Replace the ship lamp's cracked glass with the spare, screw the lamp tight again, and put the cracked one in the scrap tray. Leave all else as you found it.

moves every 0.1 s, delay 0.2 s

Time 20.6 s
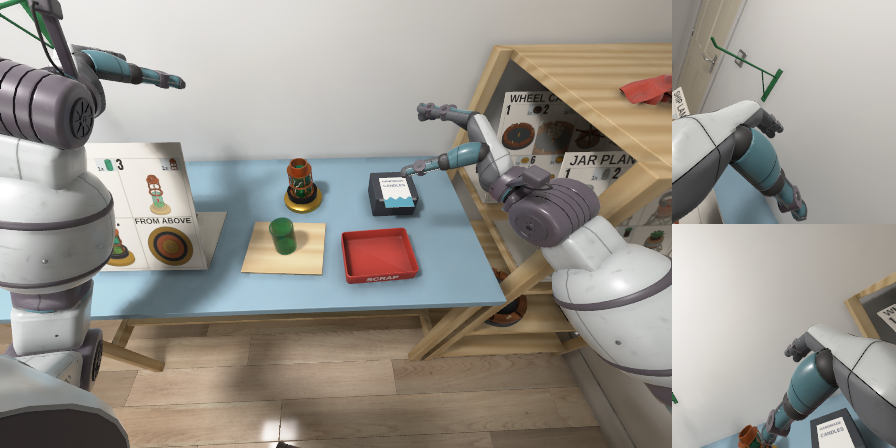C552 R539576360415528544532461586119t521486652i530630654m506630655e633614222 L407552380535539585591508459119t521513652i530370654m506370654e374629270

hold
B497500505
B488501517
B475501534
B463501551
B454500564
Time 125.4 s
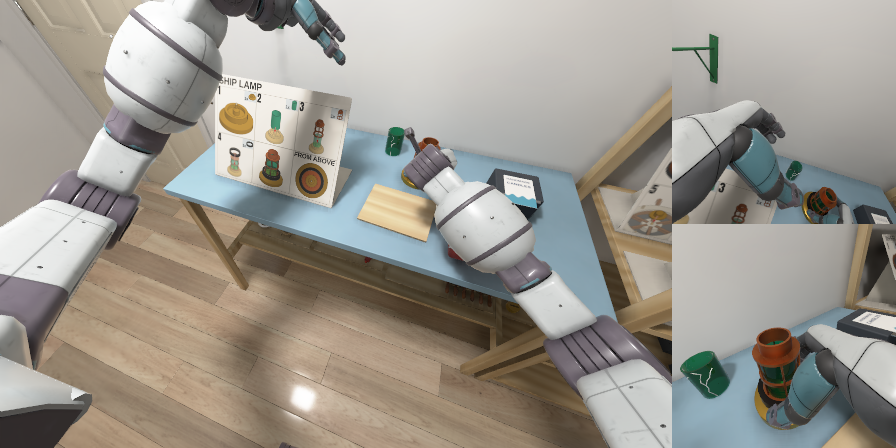C552 R568634410485578561595494531080t522507653i535607654m509609655e602617268 L498551413577564502503500400095t521500653i529385655m506385655e389588325

R500504501499515500500
R501504501498511501500
R501504500498508501500m500488498
R501504500499507501500
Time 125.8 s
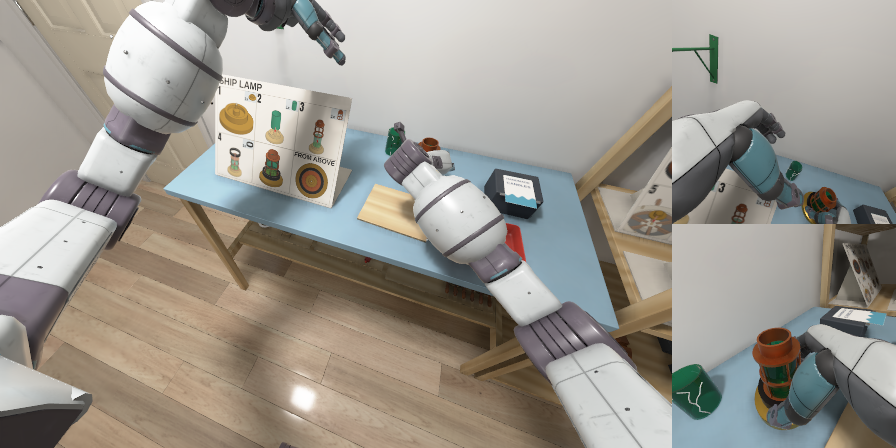C552 R568634410501578563600493507080t521508653i535607654m509609655e593618274 L498551413577564502503500400095t521500653i529385655m506385655e389589325

R501504500499507500500t504524499
R501504501499507500500
R501504501499506501500
R501504500499504501500
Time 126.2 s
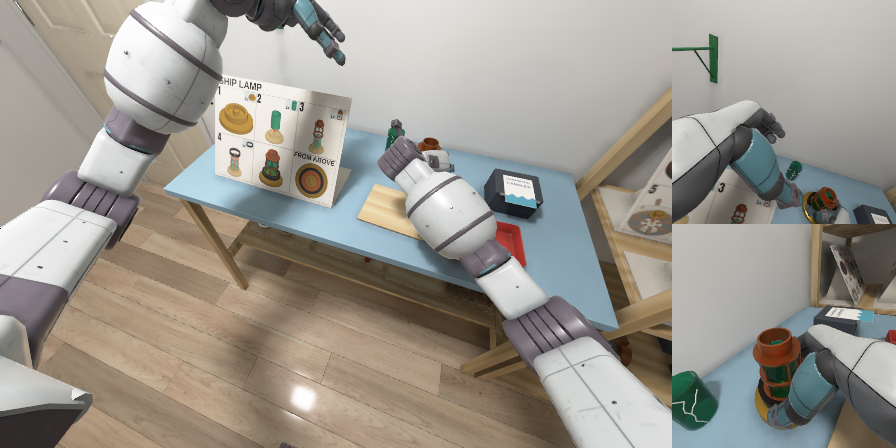C552 R567634410506578562600493499080t521508653i535607655m509609655e589618276 L497551413577564502503500400095t521500653i529385655m506385655e389589325

hold
Rt504525499
hold
Rt502519499i498491500m500491499 Lt500501500i500499500m500498500
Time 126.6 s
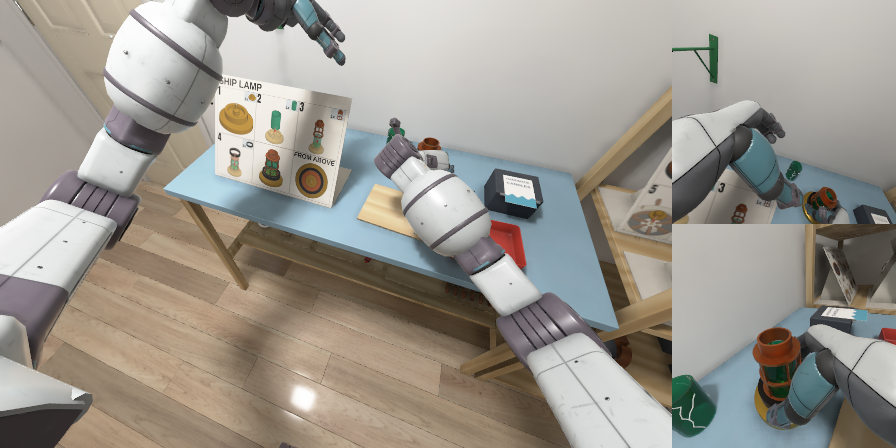C552 R568634410509578562600493494080t522508653i535607655m509609655e587618277 L497551413577564502503500400095t521500653i529385655m506385655e389589325

Rt500506500i499497500m500497500
R501503501t499500500i500501500m500501500
R500502501t499500500
R500502501500501501500t499500500i500501500m500501500
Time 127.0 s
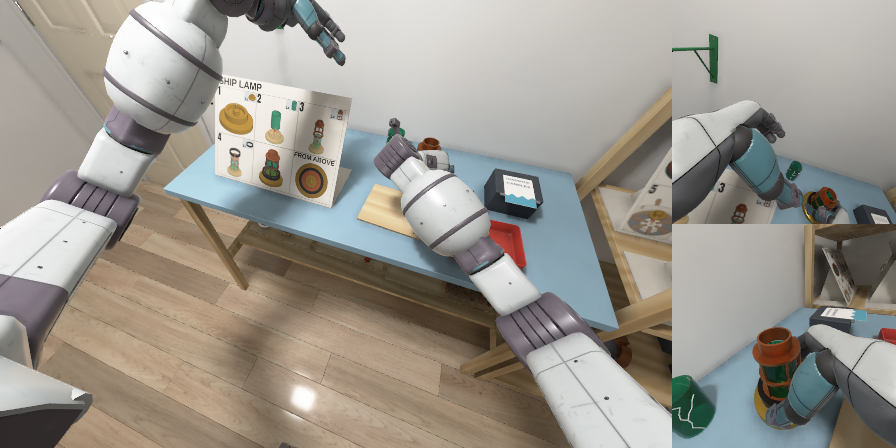C552 R568634410510578562600493494081t523507653i535607654m509609655e587618278 L497551413577564502503500400096t521501653i529384655m506384655e389589325

R500501501t499500500m500501500
R500499499t500498500i500503500m500503500 L501502501499499501500
R499491493t500494500i499508500m500506500 L508508503497495503500
R498483486501499500500t500491500i499511500m500509500 L516517507495491505500
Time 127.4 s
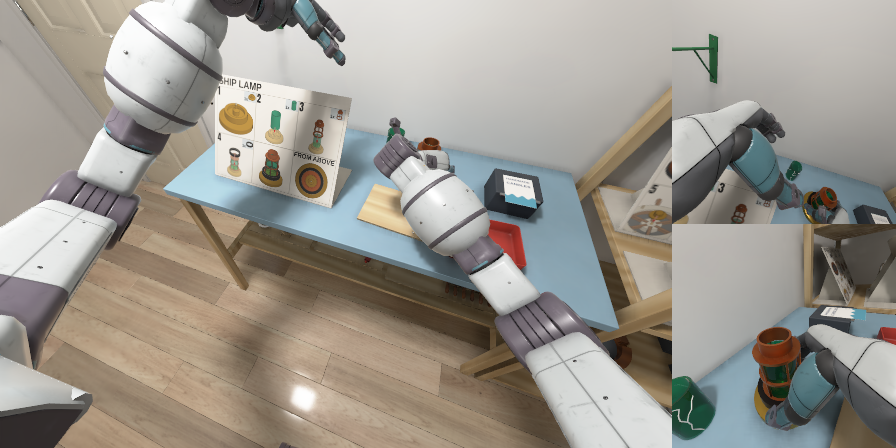C552 R568635410510578562600493493085t522505653i535609654m509611655e586618278 L497551413577564502503500400097t521501653i529384655m506383655e388589325

R500478481501498501500t499490500i499510500m500510500e516500491 L527527511494485507500
R504479477501496501500t499493500i499507500m500508500 L535535515493481509500
R513480472502493501500m500504500 L541539517494479510500
R521483465503490502500 L544542519495480510500
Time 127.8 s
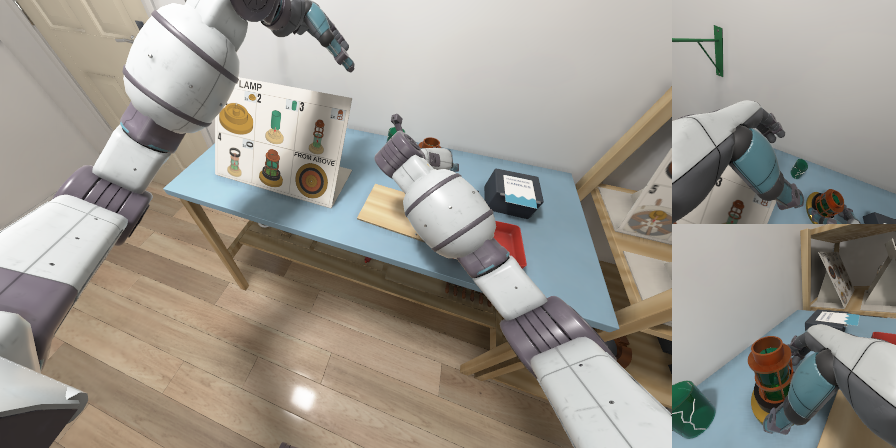C552 R567629405509578563600494494104t522496653i534621654m509620655e590618275 L503557416572569507515495401097t521501653i529384655m506383655e395588328

R529481458504488503500e552503451 L544544520497481508500
R532479452505487503500e558499443 L543545520499482507500
R534478448505486503500e559494437 L541547520501483505500e548509506
R533479448504485503500e557490432 L538549520503484503500e544512501
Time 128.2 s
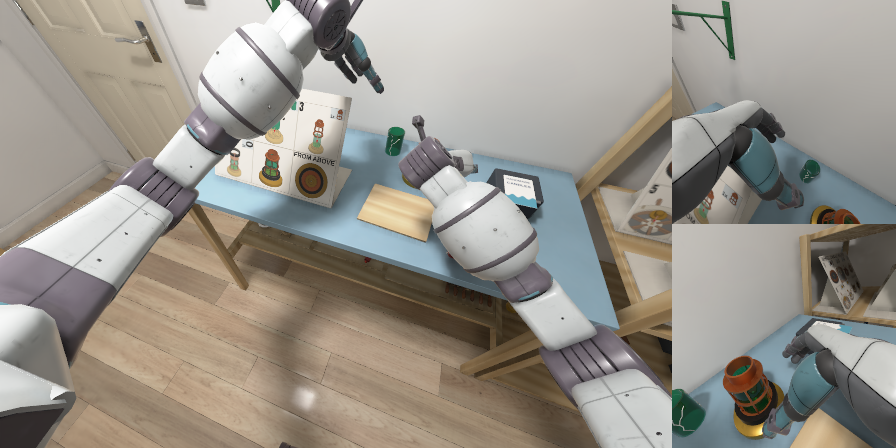C552 R574621392499575566600496506111t521492653i533624655m509624655e604620262 L518574424560578519541490409097t521501653i529384655m506383655e415590334

R534478449504485503500e556482429 L532554518506486500500e536520494
R533477449504485503500e554474426 L525557515509487498500e528527488
R532478448504486503500e552466424 L516558511511489495500e514533483
R532477448504487503500e549456423 L508550507512492492500e504533480
